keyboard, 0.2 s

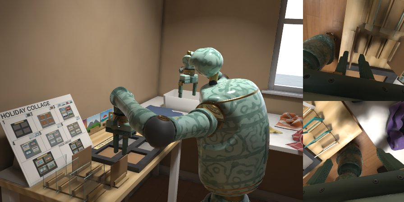R 235 369 1693, 1 100 0, 76 0 65, 110. L -95 468 1057, -1 100 -1, -91 0 42, 26. Base. Camera 605, 1 24 97, 100 -6 0

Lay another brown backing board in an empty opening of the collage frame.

L> f16
